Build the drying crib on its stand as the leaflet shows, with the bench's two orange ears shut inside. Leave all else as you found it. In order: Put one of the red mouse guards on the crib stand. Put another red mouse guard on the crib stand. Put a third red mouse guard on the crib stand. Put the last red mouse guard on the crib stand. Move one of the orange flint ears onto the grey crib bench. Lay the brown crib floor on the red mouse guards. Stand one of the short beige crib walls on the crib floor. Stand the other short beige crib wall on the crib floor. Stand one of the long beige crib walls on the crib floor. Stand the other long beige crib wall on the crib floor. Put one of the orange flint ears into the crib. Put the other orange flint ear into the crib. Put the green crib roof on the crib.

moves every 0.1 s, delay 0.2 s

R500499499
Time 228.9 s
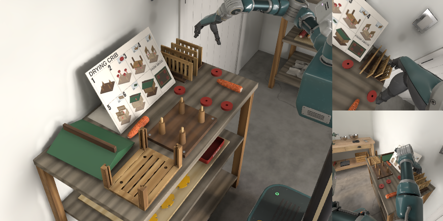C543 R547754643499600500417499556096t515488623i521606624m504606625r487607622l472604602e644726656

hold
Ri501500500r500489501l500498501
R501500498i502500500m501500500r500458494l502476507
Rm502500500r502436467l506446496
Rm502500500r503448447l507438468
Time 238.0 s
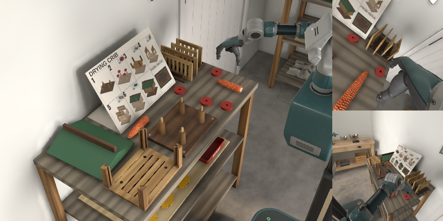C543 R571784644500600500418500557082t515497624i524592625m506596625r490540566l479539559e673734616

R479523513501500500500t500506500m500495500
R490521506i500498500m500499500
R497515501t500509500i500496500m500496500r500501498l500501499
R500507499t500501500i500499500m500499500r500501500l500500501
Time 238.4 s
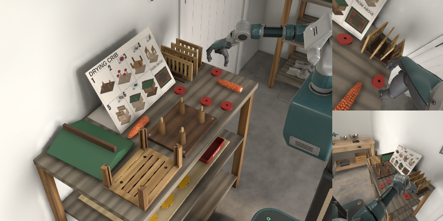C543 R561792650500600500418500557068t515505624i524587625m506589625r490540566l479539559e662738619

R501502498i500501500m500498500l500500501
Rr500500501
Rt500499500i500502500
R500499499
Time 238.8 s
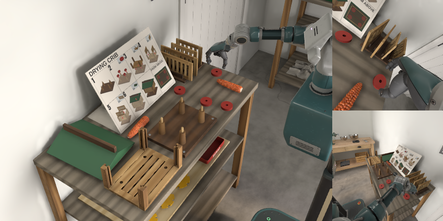C543 R561794650500600500418500557066t515507624i524587625m506587625r490540566l479539560e662738618

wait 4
R501507499t500502500i500499500m500499500
R501515499t500508500i500496500m500496500r500500499l500500499e499502500
R502523500t500502500i500499500m500499500e498503500
R501523500t500508500i500496500m500495500r500500498
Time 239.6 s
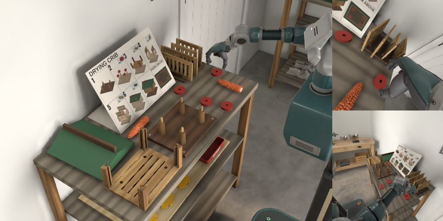C543 R562797650500600500418500557062t515509624i524586625m506586625r490540566l479539560e662739618

R502520499t500498500i500499500m501500500r500500501l501500500
R501513499i500499500r500500501
R501506499i500501500
Rm500501500
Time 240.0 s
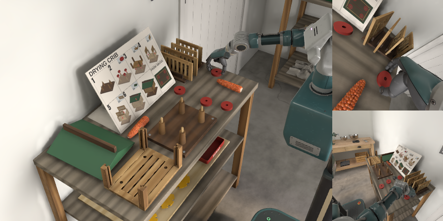C543 R562805651500600500418500557058t515511624i524583625m507584625r490540566l479539559e662741618

Rt500499500
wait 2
Rt500505500i500495500m500495500
hold
Rt500505500i500495500m500495500
Rt500504500i500495500m500495500
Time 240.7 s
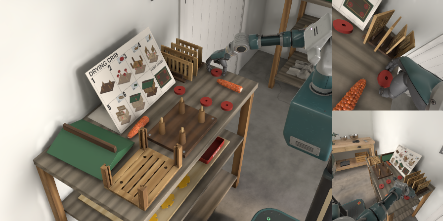C543 R562806650500600500418500557056t515511624i524582625m507583625r490540566l479539559e662741618

Rt500504500m500495500
Rt500499500i500499500m500499500
Rt500505499i500499499m500499499r500500499
Rt501511499i500497500m500497499r500500497l500500498
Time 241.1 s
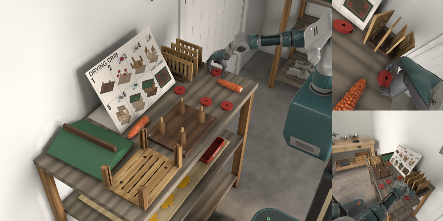C543 R562806651500600500418500557049t515514625i524577626m507578626r490540566l479539559e662741618

Rt501514498i499495499m500495498
Rt501512499i499494500m499494499r500500497l501500497
R500494498t500512498i499492499m499492498r500500497
R499485498m500492499l501501497
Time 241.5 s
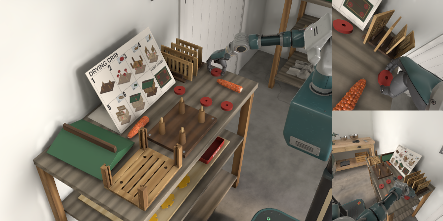C543 R562806651500600500418500557046t515516624i524577625m506578625r490540563l479539557e662741618

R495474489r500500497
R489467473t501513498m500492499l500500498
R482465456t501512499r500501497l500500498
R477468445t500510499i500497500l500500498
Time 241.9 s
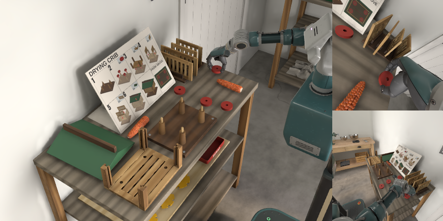C543 R560797646500600500418500557043t515517624i523574625m506577625r490540560l479540554e662739619

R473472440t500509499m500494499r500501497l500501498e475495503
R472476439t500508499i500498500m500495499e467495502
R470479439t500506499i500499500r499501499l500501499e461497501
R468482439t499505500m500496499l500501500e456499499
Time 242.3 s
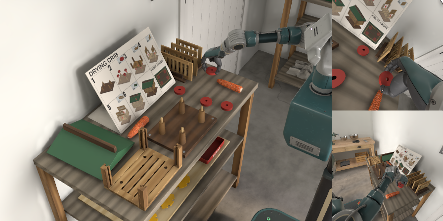C543 R549786624500600501418499557043t515517624i524574625m506577626r490541557l479540552e653737620

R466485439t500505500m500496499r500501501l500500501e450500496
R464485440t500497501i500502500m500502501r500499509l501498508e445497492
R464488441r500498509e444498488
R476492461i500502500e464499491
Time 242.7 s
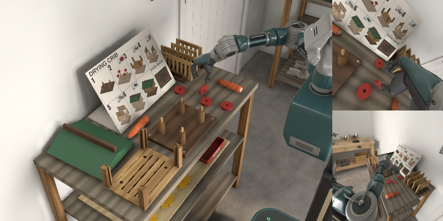C543 R536779601500600500418500557036t515522624i524573625m506574625r490541559l479540554e633736618

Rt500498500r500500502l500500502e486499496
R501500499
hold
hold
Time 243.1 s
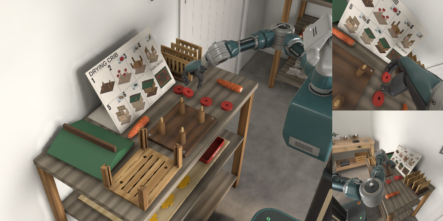C543 R529778591500600500418500557041t515519625i524575625m506575626r490540566l479539559e623736616

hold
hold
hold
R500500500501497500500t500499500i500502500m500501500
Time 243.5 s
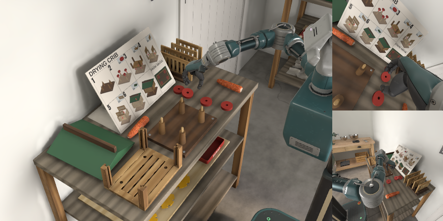C543 R529778591500600500418500557042t515518625i524575625m506575626r490540566l479539560e623736616

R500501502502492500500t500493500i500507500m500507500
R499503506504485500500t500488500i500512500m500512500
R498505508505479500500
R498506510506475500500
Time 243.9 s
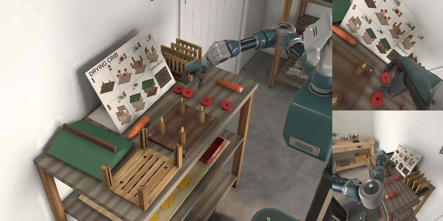C543 R529778592500600503412498548054t515513625i524582625m506582626r490540566l479539560e625736617

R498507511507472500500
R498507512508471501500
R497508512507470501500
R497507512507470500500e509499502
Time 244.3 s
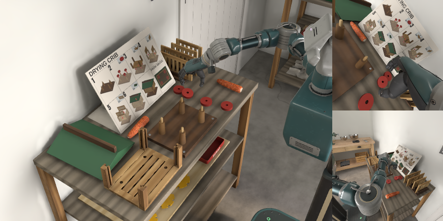C543 R528781597498599512401496513066t515506625i524587625m506587626r490540566l479539560e631737618

R497507512507470500500e505499501
R498507512508472501500e505500501
R499510511507474501500
R499515509506478500500
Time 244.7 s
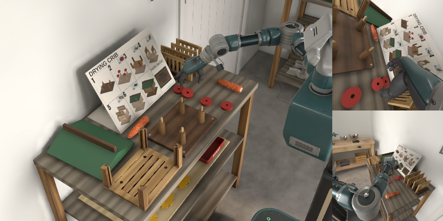C543 R526784603491598519404497472066t515506625i524587625m506587626r490540566l479539560e633737618

R498519506504483500500
R499520502503490500500
R500515500
R501508499
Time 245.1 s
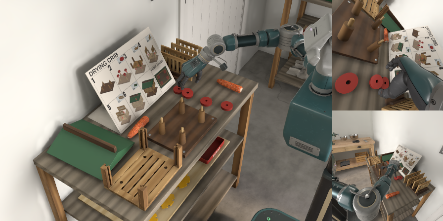C543 R526792606486596522414499449066t515506625i524587625m506587626r490540566l479539560e633740618

hold
hold
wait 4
R500507500t500501500i500499500m500499500
R499515501499500500500t500507500i500496500m500496499r500500499l500500499
